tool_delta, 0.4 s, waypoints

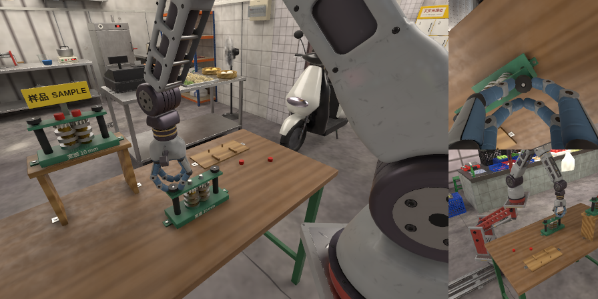R -154 391 511, 0 100 1, -99 0 -15, 23, tips 18 -19 146, 18 20 146, -18 6 142, -18 -7 142. Base. Camera 516, -1 49 87, 100 2 0

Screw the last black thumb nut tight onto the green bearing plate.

R507487501501501610485t500510496i500483494m500498499r500502499 B500500500
